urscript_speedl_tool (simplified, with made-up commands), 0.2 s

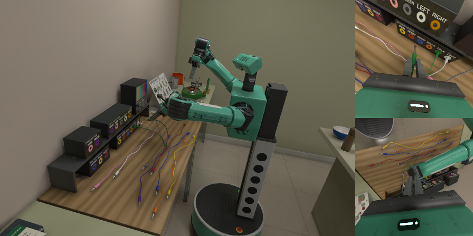R 115 332 1359, -23 93 -29, -24 -35 -91, 5. L -116 617 1309, -70 70 -11, -15 0 99, 12. Base. Camera 785, 3 42 91, 100 -8 0

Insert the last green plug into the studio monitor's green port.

right: speedl(in_tool([0.000, -0.001, 0.000, 0.00, 0.00, 0.00]), a=5)
right: rq_move(237)
left: speedl(in_tool([-0.058, 0.251, -0.096, -0.29, 0.01, 0.31]), a=5)
left: rq_move(255)
set_base([0.000, 0.000, 0.00])
